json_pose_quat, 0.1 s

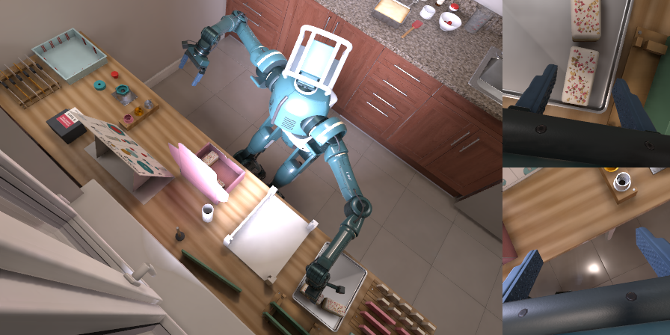R 373 -397 271, 55 1 -83, 1 -100 0, 110. L 405 696 112, -13 37 -92, 95 32 -1, 66. Base. Camera 816 514 1357, -35 -30 -89, -82 56 14
{"right": {"position": [0.373, -0.397, 0.271], "rotation": [0.002, -0.957, -0.005, -0.290], "gripper": 0.110}, "left": {"position": [0.405, 0.696, 0.112], "rotation": [0.164, -0.570, -0.797, -0.114], "gripper": 0.066}, "base": [0.000, 0.000, 0.000]}

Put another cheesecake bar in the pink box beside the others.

{"right": {"position": [0.373, -0.397, 0.272]}, "left": {"position": [0.402, 0.693, 0.069], "rotation": [0.163, -0.571, -0.797, -0.113]}}
